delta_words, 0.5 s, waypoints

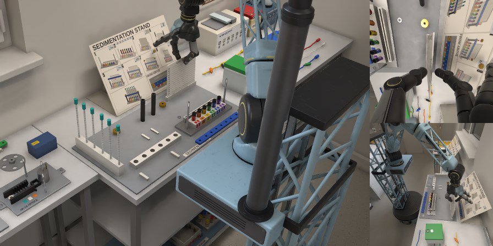R 47 990 1751, -7 100 5, -75 -8 65, 17, tips 0 -22 176, 30 125 157, 0 19 178, -30 125 157. Camera 1952, 4 60 80, 100 -6 0

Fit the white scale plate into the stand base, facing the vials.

R down 10 tipaway 0 close 17t500509500i500500500m500490500r500500500
